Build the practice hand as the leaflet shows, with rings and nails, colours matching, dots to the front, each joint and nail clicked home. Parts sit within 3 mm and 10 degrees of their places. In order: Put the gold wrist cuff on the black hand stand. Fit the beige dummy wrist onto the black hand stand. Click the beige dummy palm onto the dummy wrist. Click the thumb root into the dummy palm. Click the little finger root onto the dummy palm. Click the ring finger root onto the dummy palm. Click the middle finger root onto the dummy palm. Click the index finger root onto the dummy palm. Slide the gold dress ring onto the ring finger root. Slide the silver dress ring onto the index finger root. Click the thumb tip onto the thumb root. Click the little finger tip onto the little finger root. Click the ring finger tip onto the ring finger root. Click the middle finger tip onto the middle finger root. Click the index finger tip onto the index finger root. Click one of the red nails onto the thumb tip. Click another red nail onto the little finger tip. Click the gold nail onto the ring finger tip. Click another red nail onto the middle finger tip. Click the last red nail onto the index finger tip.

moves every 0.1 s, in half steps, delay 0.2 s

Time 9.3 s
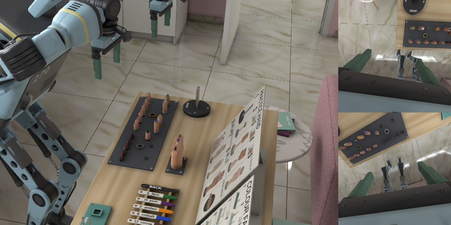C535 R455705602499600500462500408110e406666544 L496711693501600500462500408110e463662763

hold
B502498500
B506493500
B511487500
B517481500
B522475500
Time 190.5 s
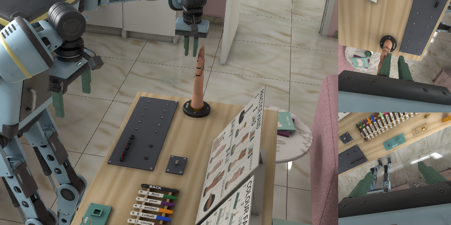C535 R445676506499600500462500408110e382654478 L521716647501600501402501520018e488676714

L439556437e515522466
L439558437
L440558438499500501500
L440558438
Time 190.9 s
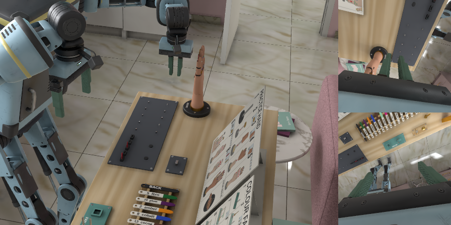C535 R445676506499600500462500408110e382654478 L507729633501600501402501520018e491681707

L439556437
L439556437
L439558437499500501500
L439558437e507534435
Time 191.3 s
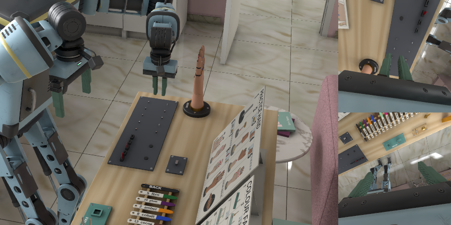C535 R445676506499600500462500408110e382654478 L494742619501600501402501520018e494689695

L440556438
L439556437
L439556437
L443554441
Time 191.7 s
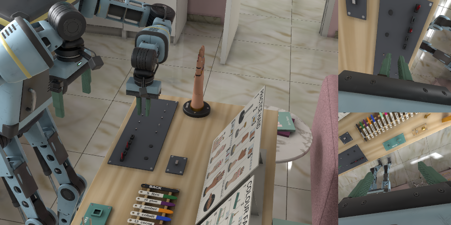C535 R445676506499600500462500408110e382654478 L481754605500600500402500520018e495698680

L457550455
L474544473499500501500
L489526489
hold
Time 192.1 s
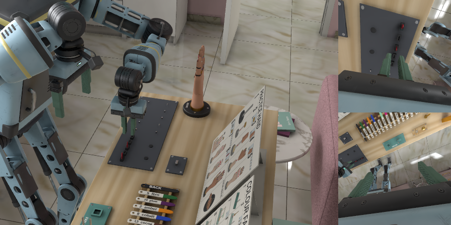C535 R445676506499600500462500408110e382654478 L471765595500600500402500520018e492705669

L500500500
hold
L500504500
L501516501
L501530501
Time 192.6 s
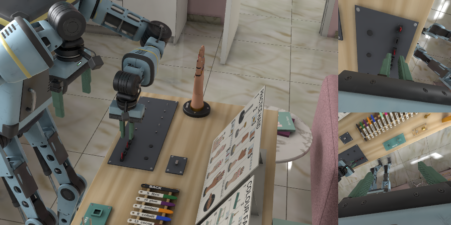C535 R445676506499600500462500408110e382654478 L471767594500600500402500520018e491706669

L501530501501498499500
L500520500
L499510499
hold
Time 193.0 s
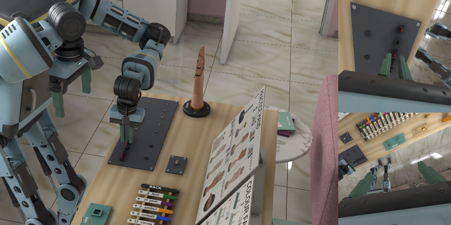C535 R445676506499600500462500408110e382654478 L471772595500600500402500519018e490709668

hold
L500500500500500500482
hold
hold
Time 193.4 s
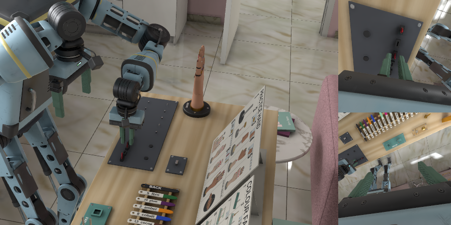C535 R445676506499600500462500408110e382654478 L471773595500600500402500519015e490709668

hold
hold
hold
L500486500
L503472503
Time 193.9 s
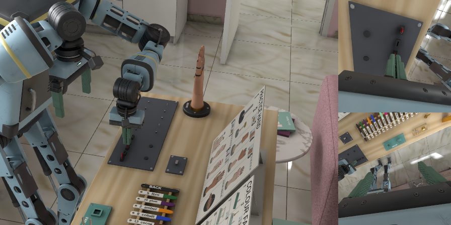C535 R445676506499600500462500408110e382654478 L471773595500600500402500519001e490709668

L515456519e515470521
L531448534
L546442550
L554440562
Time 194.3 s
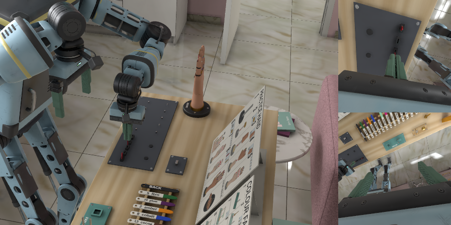C535 R445676506499600500462500408110e382655478 L473766597500600500402500519001e493704673

L558440566
L558440566
L557440565
L560440565
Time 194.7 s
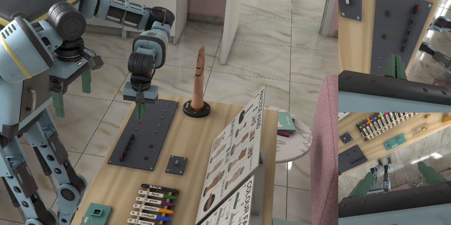C535 R445676506499600500462500408110e382654478 L485752611500600500402500519001e494695689

L558440563e490456565
L558440566e488456562
L557440565e485462556
L560440565
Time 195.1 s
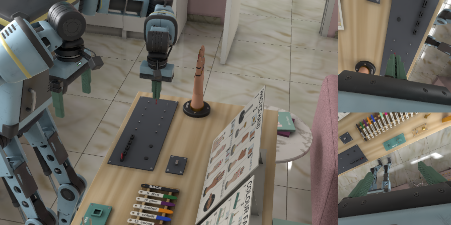C535 R445676506499600500462500408110e382654478 L498739625500600500402500519001e492685703

L560438565
L558440566
L558438566
L558440563
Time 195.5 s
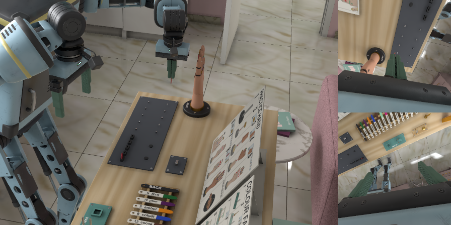C535 R445676506499600500462500408110e382655478 L511725639500600500402500519001e488679714

L560440565
L560440565500498500500
L557442562e491474514
L549450556e496476507
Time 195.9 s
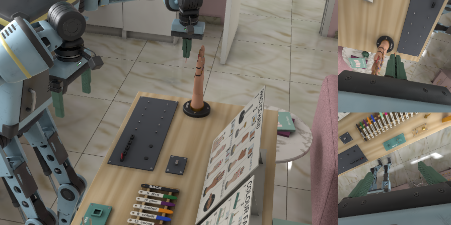C535 R445676506499600500462500408110e382655478 L523712654500600500402500519001e485674719

L535476539e496488504
L521504522501500499500
L510522510
L503528503
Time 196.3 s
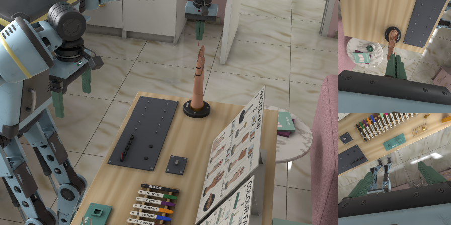C535 R445676506499600500462500408110e382654478 L533704664500600500402500518001e484671720

L500516500
hold
hold
hold
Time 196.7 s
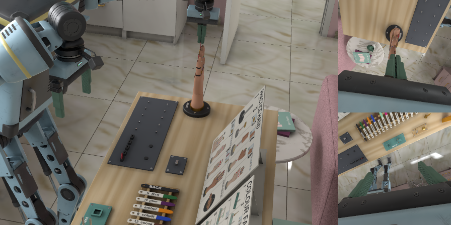C535 R445676506499600500462500408110e382654478 L533708665500600500402500518001e484672721

L501506499
L503512497501502499500
L503514497
L501510499
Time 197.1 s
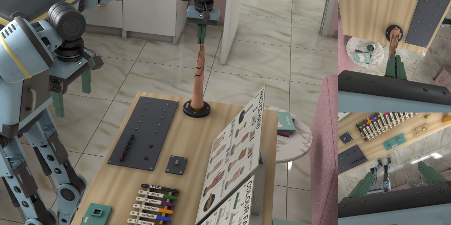C535 R445676506499600500462500408110e382654478 L534709665501600501402500519001e484673721

hold
L500502500
hold
hold
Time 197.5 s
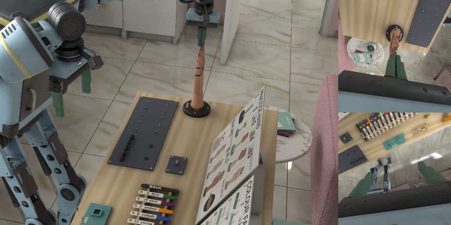C535 R445676506499600500462500408110e382654478 L534711665501600501402501519001e484673721

L500506500
L500514500
L500520500
L501524501
L501524501
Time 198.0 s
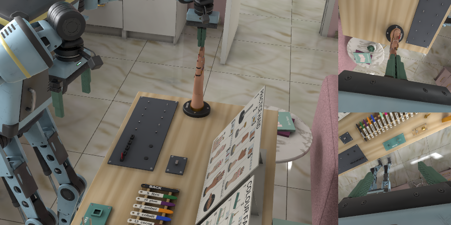C535 R445676506499600500462500408110e382654478 L534711665502600501402501519001e484673721

hold
hold
L501524501
L501522501
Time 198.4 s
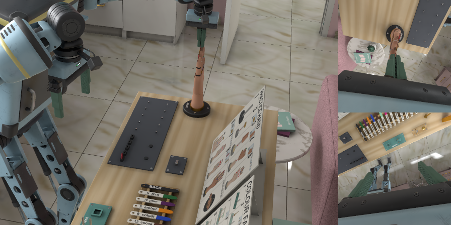C535 R445676506499600500462500408110e382654478 L534711665502600501402502519001e484673721

L501510501
L501500501
L501498501
hold
hold
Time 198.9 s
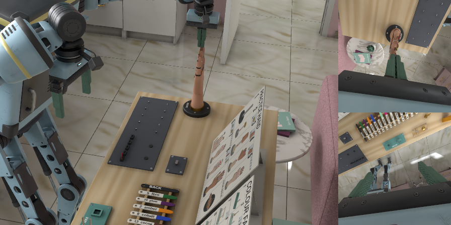C535 R446676506499600500462500408110e382654478 L534711665501600501402500519001e484674721

hold
L501498501500500500517
hold
L500498500
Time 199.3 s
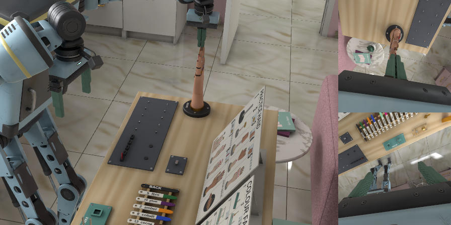C535 R445676506499600500462500408110e382654478 L534711665501600501402501519005e484674721

hold
hold
hold
L497476497
L493456490
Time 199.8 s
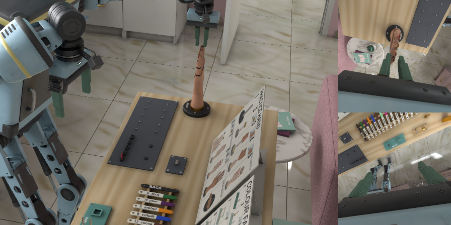C535 R445676506499600500462500408110e382654478 L534711665501600501402501519018e484673721

L479466473
L465490456
L456520443e510502485
L449544436
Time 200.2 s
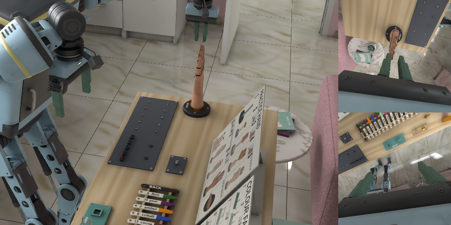C535 R445676506499600500462500408110e382654478 L531704661501600501402501519018e486672718

L447554431
L447556431
L447554431
L446554433
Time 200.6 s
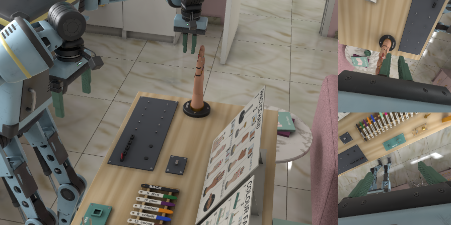C535 R445676506499600500462500408110e382654478 L520714646501600501402501519018e488675714

L446554433e519520459
L446554433e518520455
L447554431
L446554430
